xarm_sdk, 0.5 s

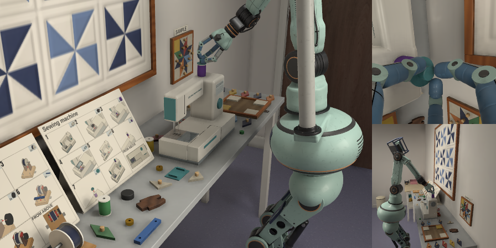R 413 -47 331, 65 30 -69, 72 -53 44, 16, tips 0 -19 146, 8 5 141, -16 12 147. Base. Camera -349 1621 817, 41 -82 -39, -89 -45 0
arm.set_servo_cartesian([413.1, -46.7, 330.6, 147.3, -34.6, 73.5])
arm.set_gripper_position(97)
arm.move_thumb(0.0, -19.1, 145.6)
arm.move_index(7.7, 4.5, 141.2)
arm.move_middle(-16.2, 12.2, 146.5)
base.move(0.0, 0.0, 0.0)

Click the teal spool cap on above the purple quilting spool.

arm.set_servo_cartesian([410.3, -47.9, 334.9, 147.2, -34.6, 73.5])
arm.set_gripper_position(317)
arm.move_thumb(0.0, -39.1, 147.0)
arm.move_index(28.3, 16.0, 146.5)
arm.move_middle(-29.0, 16.8, 146.7)
base.move(0.0, 0.1, 0.0)
